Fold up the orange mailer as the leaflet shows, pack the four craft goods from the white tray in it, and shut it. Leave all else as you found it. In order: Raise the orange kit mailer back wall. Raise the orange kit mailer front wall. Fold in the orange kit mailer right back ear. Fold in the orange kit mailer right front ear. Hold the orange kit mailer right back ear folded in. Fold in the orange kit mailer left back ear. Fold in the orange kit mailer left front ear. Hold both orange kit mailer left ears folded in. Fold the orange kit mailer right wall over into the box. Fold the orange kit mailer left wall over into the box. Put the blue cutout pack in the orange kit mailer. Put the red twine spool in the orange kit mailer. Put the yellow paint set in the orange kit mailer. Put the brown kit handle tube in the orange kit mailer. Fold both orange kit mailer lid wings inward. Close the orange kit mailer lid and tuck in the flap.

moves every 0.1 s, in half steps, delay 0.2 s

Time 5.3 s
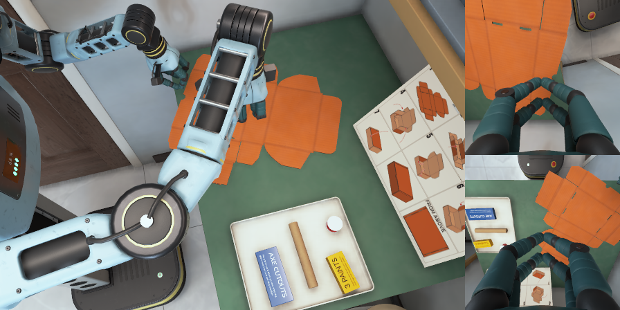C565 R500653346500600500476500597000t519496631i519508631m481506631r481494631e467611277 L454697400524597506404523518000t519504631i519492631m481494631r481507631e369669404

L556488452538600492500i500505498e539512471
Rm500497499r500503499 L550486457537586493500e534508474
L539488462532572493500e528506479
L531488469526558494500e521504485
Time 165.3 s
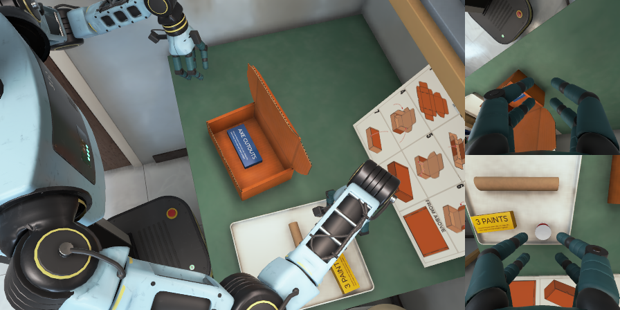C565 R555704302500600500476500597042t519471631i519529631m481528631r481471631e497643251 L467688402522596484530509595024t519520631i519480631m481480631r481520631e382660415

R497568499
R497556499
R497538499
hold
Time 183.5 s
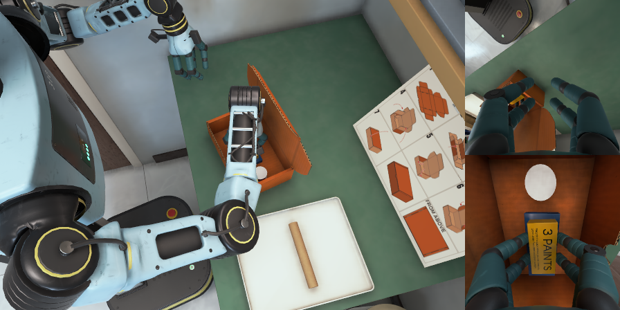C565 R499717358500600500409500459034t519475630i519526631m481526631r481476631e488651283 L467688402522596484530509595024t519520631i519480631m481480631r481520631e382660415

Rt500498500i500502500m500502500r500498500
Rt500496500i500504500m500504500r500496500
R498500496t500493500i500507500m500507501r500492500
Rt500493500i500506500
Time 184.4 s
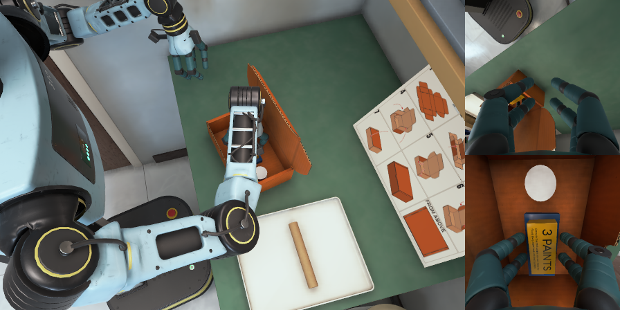C565 R499717358500600500409500459051t519466631i519534631m481534631r481467631e489651283 L467688402522596484530509595024t519520631i519480631m481480631r481520631e382660415

R497426495
R498398487500502500500t500505500i500495500m500495500r500505500
R504398473t500502500
R520422441t500506499i500490498m500490498r500510498
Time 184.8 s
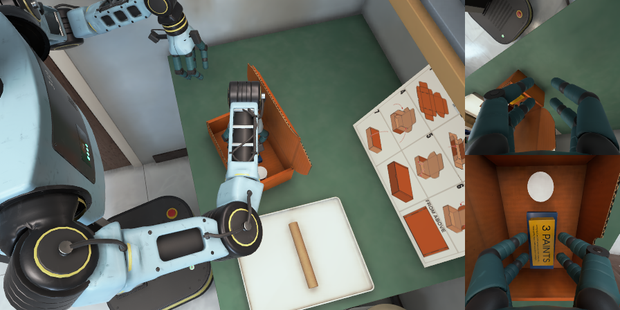C565 R499710358500600500409500459043t519471631i519530631m481530631r481470631e490650282 L467688402522596483530509595024t519520631i519480631m481480631r481520631e382660415

R535454409499504503500t500503499i500496499m500496499r500504499
R547480384t500499500i500501500m500501500r500499500
R551492374499506503500r500496501
R552498371500506500500i500503501m500503501
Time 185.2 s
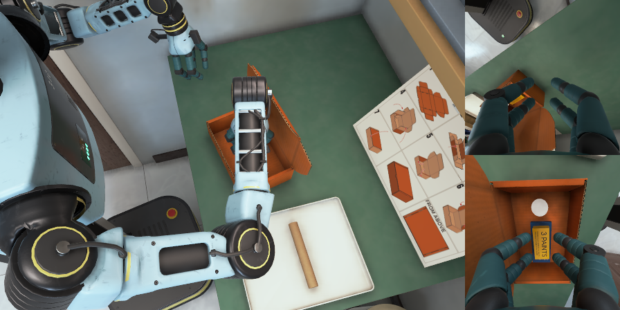C565 R504698346500600501408500461034t519475630i519525630m481525630r481476630e495647269 L467688402522596483530510595024t519520631i519480631m481480631r481520631e382660415

R552498371498506501500
R552498373498506501500
R552500373498506501500
R552500373
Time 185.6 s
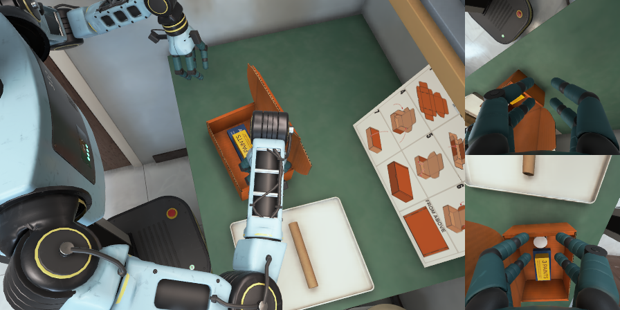C565 R512698324500600501407500464039t519472631i519528631m481528631r481473631e496645249 L467688402522596483530510595024t519520631i519480631m481480631r481520631e382660415

R552502373498506501500
R556502376499508498500
R560506378497510499500
R567512384500514500500
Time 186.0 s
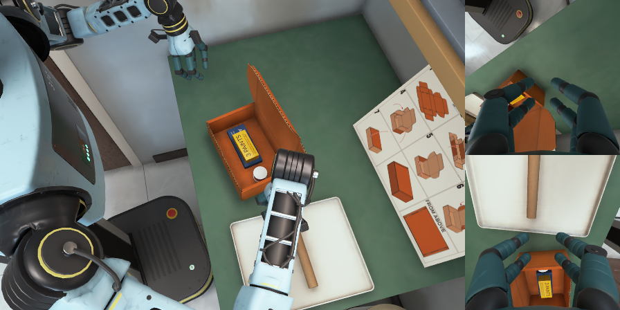C565 R520698306500600501406500467039t519472631i519528631m481528631r481473631e493641236 L467688402522596483530509595024t519520631i519480631m481480631r481520631e382660415

R569518393500518500500
R550514426500516500500
R527508460
hold
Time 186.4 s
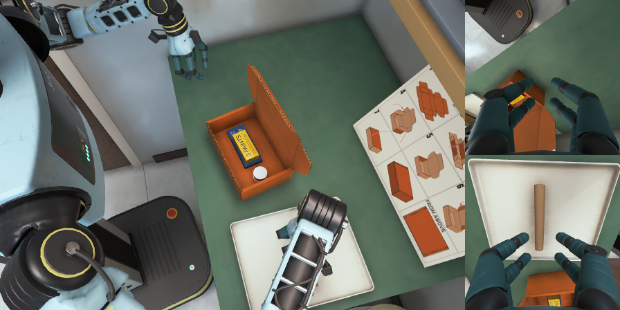C565 R532701286499600501403500476039t519472631i519528631m481528631r481473631e489635223 L467688402522596484530509595024t519520631i519480631m481480631r481520631e382660415

R501500497
hold
hold
hold
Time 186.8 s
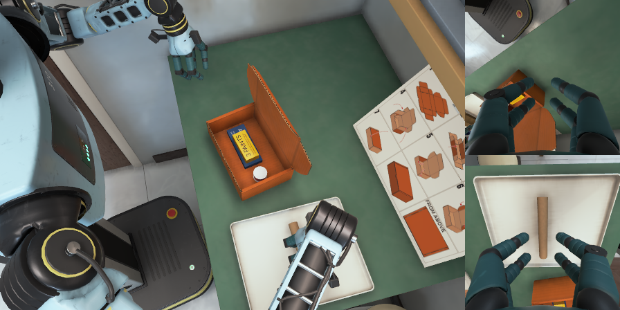C565 R533701284500600500403500478039t519472631i519528631m481528631r481473631e488635223 L467688402522596484530509595024t519520631i519480631m481480631r481520631e382660415

hold
R498498501
R496498502
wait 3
R496536502e504506507
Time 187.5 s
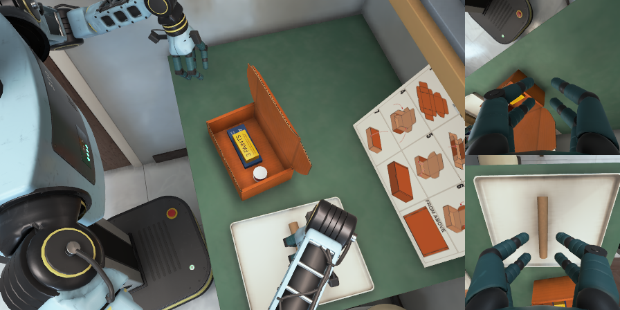C565 R533701284500600500403500478039t519472631i519528631m481528631r481473631e488635223 L467688402522596484530509595024t519520631i519480631m481480631r481520631e382660415

R496570502
R496586502
R496580500
R497570499
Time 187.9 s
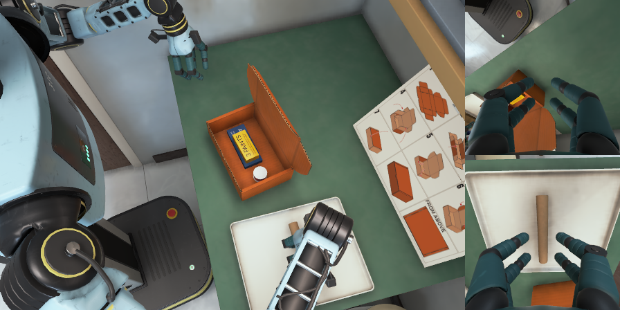C565 R533708285499600500403500478039t519472631i519528631m481528631r481473631e489636224 L467688402522596484530509595024t519520631i519480631m481480631r481520631e383661415

R496558500
R497538499
hold
hold
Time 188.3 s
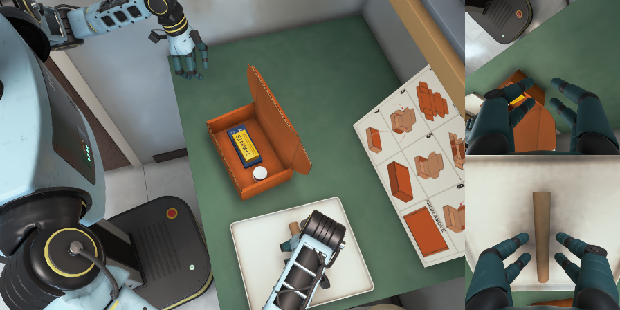C565 R533720285499600500403499478039t519472631i519528631m481528631r481473631e488641227 L467688402522596484530509595024t519520631i519480631m481480631r481520631e383661415

hold
hold
Rt500504500i500495500m500495500r500505500
hold
Rt500504500i500495500m500495500r500505500
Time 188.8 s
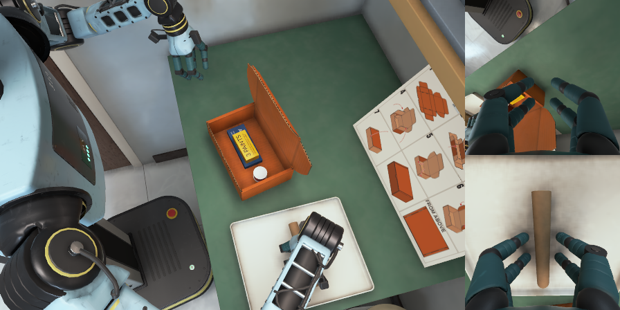C565 R533721285500600500403500478039t519472631i519528631m481528631r481473631e488641227 L467688402522596484530509595024t519520631i519480631m481480631r481520631e383661415

Rt500504500i500495500m500495500r500505500
Rt500504500i500495500m500495500r500505500
Rt500504500i500495500m500495500r500505500
Rt500504500i500495500m500495500r500505500
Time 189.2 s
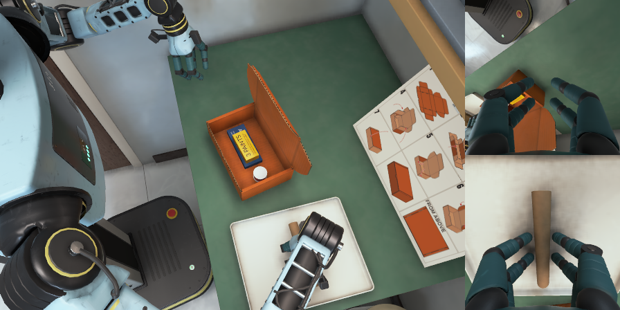C565 R533721285500600500403500478027t519478631i519521631m481521631r481479631e488641227 L467688402522596484530509595024t519520631i519480631m481480631r481520631e383661415

Rt500504500i500495500m500495500r500500501
Rt500499500i500499499m500499499r500501499
Rt500504499i500492497m500492497r500509497
Rt500510496i500485494m500485494r500517493
Rt500513495i500481492m500481492r500521491
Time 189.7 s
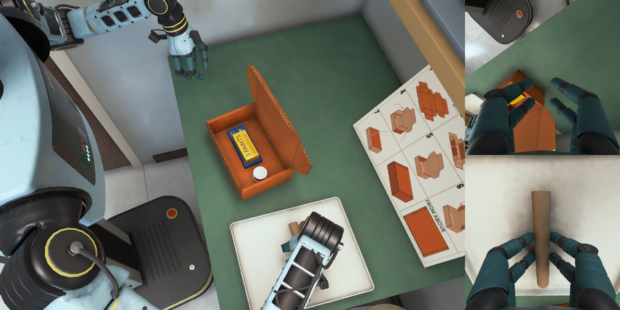C565 R533721285500600500403500478021t519481631i519518631m481518631r481481631e488641227 L467688402522596484530509595024t519520631i519480631m481480631r481520631e383661415

Rm500481492
Rr500519492
hold
hold
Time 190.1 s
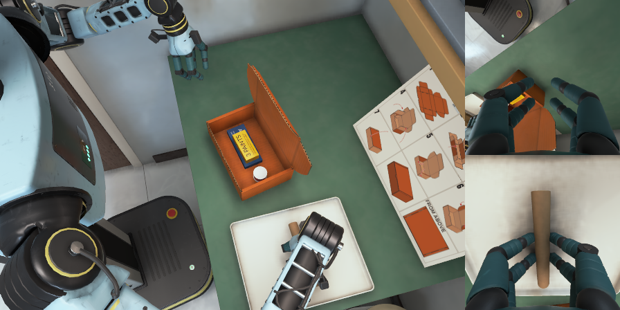C565 R533721285500600500403500478017t519483630i519516631m481517631r481484630e488641227 L467688402522596484530509595024t519520631i519480631m481480631r481520631e383661415

R497464499
R495430503
R486404516
R472402534
R457414557
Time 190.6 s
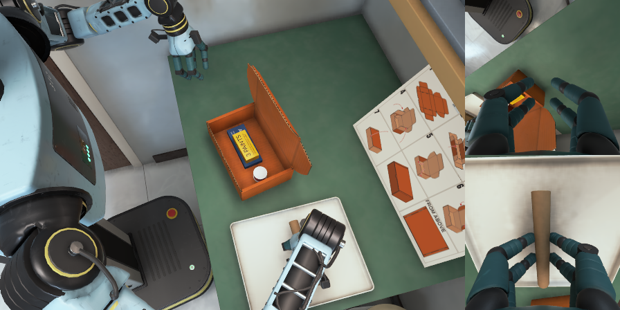C565 R532715285500600501403500478017t519483630i519516631m481517631r481484630e488639226 L467688402522596484530509595024t519520631i519480631m481480631r481520631e383661415

R446432579498498501500
R441454597498494501500
R440472608500492500500
R443486614500492500500
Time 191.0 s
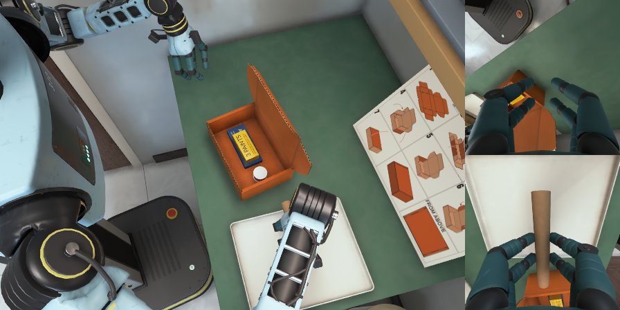C565 R525700297500600500403500476017t519483630i519516631m481517631r481484630e491638229 L467688402522596484530509595024t519520631i519480631m481480631r481520631e383661415

R444494616501490502500
R444500616501490502500
R446500615501488502500
R447502616502488499500
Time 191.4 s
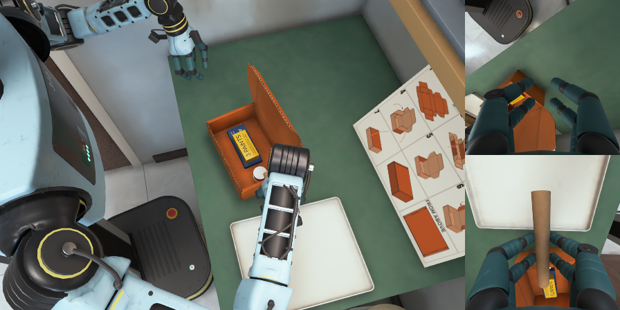C565 R516699316500600500404500471017t519483630i519516631m481517631r481484630e495643243 L467688402522596484530509595024t519520631i519480631m481480631r481520631e383661415

R447500616502490499500
R447502616502490499500
R446500615502490499500
R446500615502490499500
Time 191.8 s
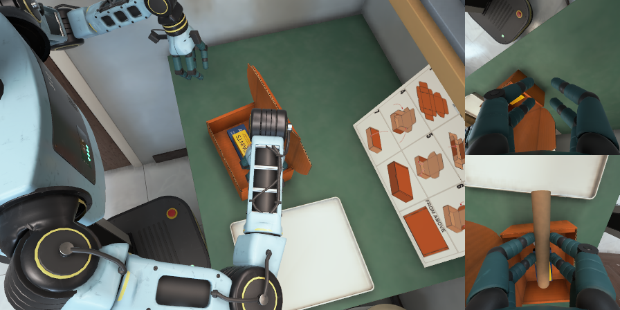C565 R508699334500600500406499466017t519483630i519516631m481517631r481484630e496646256 L467688402522596484529509595024t519520631i519480631m481480631r481520631e383661415

R448500609502490499500
R463500577502492499500
R480500539
hold
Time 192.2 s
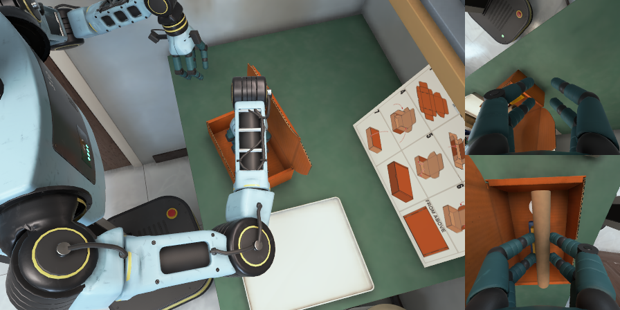C565 R499700354500600499408499460017t519483630i519516631m481517631r481484630e494647278 L467688402522596484529509595024t519520631i519480631m481480631r481520631e383661415

hold
hold
R499498498
hold
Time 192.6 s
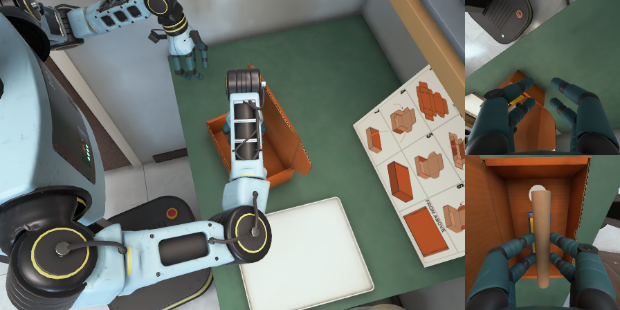C565 R498700356500600500409500459017t519483630i519516631m481517631r481484630e493647280 L467688402522596484530509595024t519520631i519480631m481480631r481520631e383661415

hold
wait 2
R500500496
hold
R500498496
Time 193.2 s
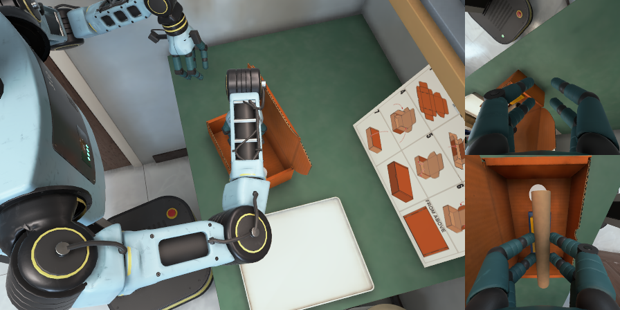C565 R499700356500600500409500459017t519483630i519516631m481517631r481484630e493647280 L467688402522596484530509595024t519520631i519480631m481480631r481520631e383661415

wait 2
R504522498
R505544502
R506556504
R505554502
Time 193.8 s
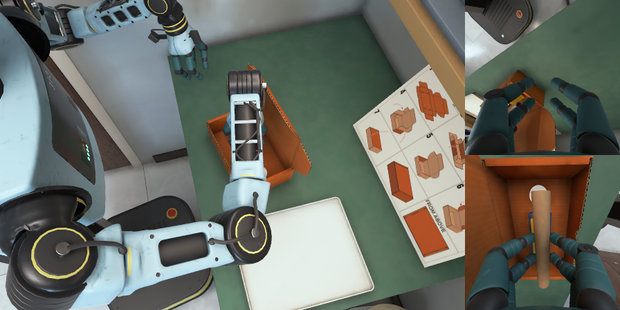C565 R499703356500600500409500459017t519483630i519516631m481517631r481484630e493648280 L467688402522596484530509595024t519520631i519480631m481480631r481520631e383661415

R504544500
R501532497
R499518498
hold
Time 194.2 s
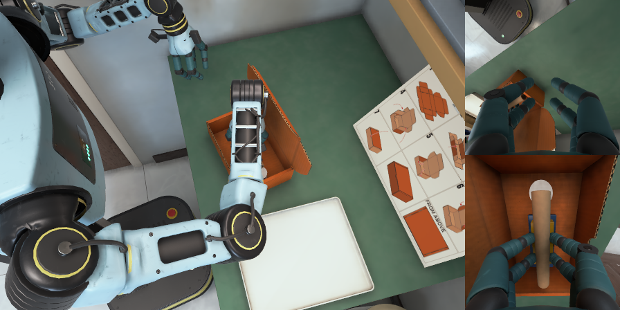C565 R500710357500600500409500459017t519483630i519516631m481517631r481484630e491649281 L467688402522596484530509595024t519520631i519480631m481480631r481520631e383661415

hold
hold
Rt500508498i500486495m500485494r500514495
Rt500503499i500495498m500495498r500505498
Rt500499500i500501500m500501500r500499500
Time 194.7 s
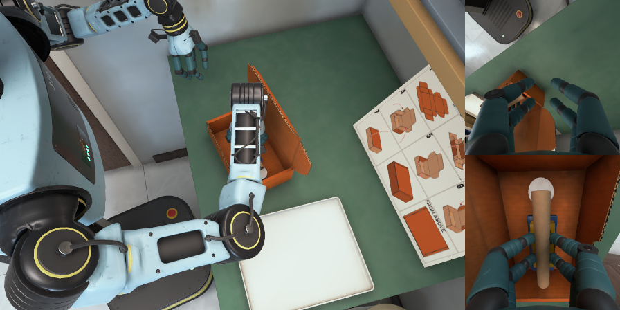C565 R500712357500600500409500459017t519483630i519516631m481517631r481484630e491650281 L467688402522596484530509595024t519520631i519480631m481480631r481520631e383661415

Rt500497500i500503500m500503500r500497500
Rt500495500i500505500m500505500r500495500
Rt500493500i500508500m500507500r500493500
Rt500495500i500506500
Rm500503500
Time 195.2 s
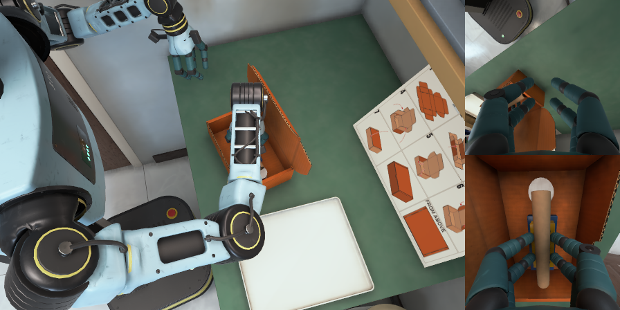C565 R500712357500600500409500459024t519479630i519520631m481520631r481480631e491650281 L467688402522596484530509595024t519520631i519480631m481480631r481520631e383661415

hold
Rt500500501
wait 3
R496462496
R495428489
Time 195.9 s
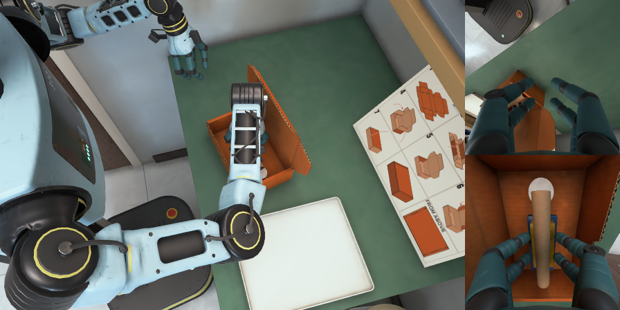C565 R500712357500600500409500459035t519474631i519526631m481525631r481474631e491650281 L467688402522596484530509595024t519520631i519480631m481480631r481520631e383661415

R500414464504506500500
R508424431511510499500
R519446399515516499500
R523466377517520498500
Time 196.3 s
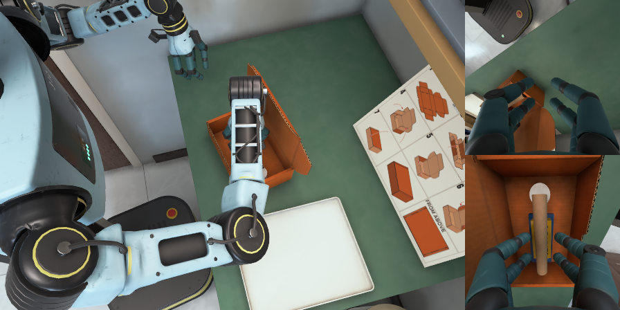C565 R500702354500600502408501461035t519474631i519526631m481525631r481474631e494648274 L467688402522596483530510595024t519520631i519480631m481480631r481520631e382661415

R526480366520522499500
R524486369519522497500
R518490406513516498500
R507494447
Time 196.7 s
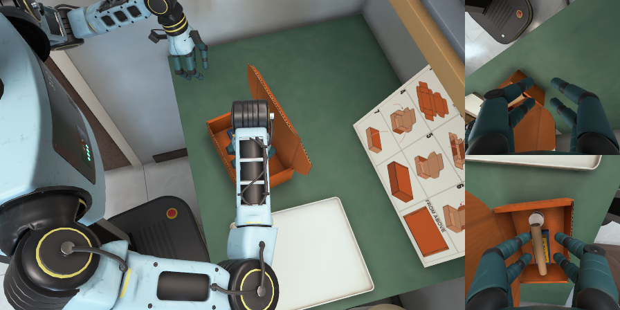C565 R503696338502599511405506470035t519474631i519526631m481525631r481474631e495648255 L467688402522596483530510595024t519520631i519480631m481480631r481520631e382661415

R502498481
hold
hold
hold
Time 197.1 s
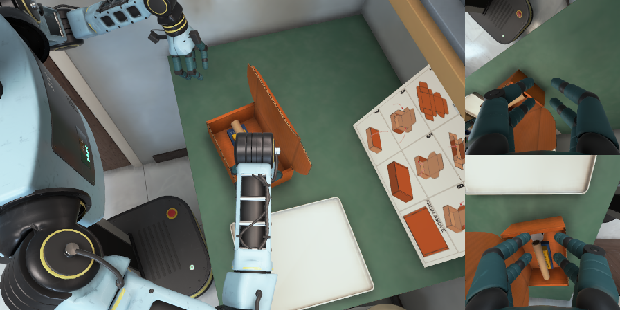C565 R505695326504598517403508477035t519474631i519526631m481525631r481474631e493646241 L467687402522596484530509595024t519520631i519480631m481480631r481520631e383661415

hold
R499494498 L497494499
R499482498e502480499 L497482499e503482501
R499464498e502462499 L499464498e503464501
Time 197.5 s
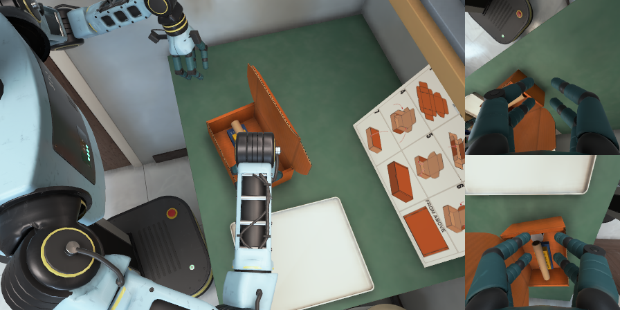C565 R505695326504599517403508477035t519474631i519526631m481525631r481474631e493646241 L467688402522596484530509595024t519520631i519480631m481480631r481520631e383661415

R499448498e502448499 L499446498e503450501
R499440498e500444500 L499440498e505446502
R499442498e500446500 L497442499e503446501
R499456498e497452499 L497456499e499450498
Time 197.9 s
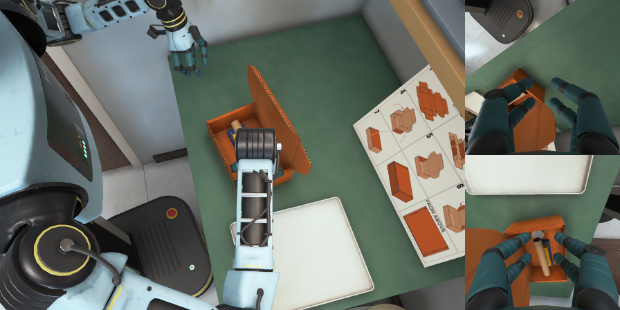C565 R505690326504599517403508477035t519474631i519526631m481525631r481474631e493641241 L467683402522596484530509595024t519520631i519480631m481480631r481520631e383656416

Re497470499
R497490499
hold
hold
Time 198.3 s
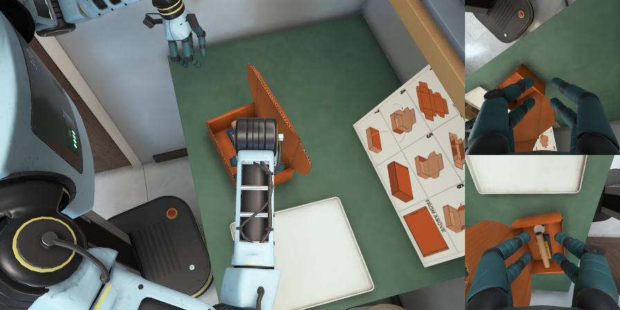C565 R505682326504599516403508477035t519474631i519526631m481525631r481474631e493633241 L467675402522596484530509595024t519520631i519480631m481480631r481520631e382648415

R513486495505496502500t500505500i500495500m500495500r500504500 L514492493503514496500
R527476491510492502500 L529488487505528493500
R538468487512490501500t500504500r500504500 L539486485506538490500
R542466486513490500500t500503499i500497499m500497499r500503499 L543486483506542490500
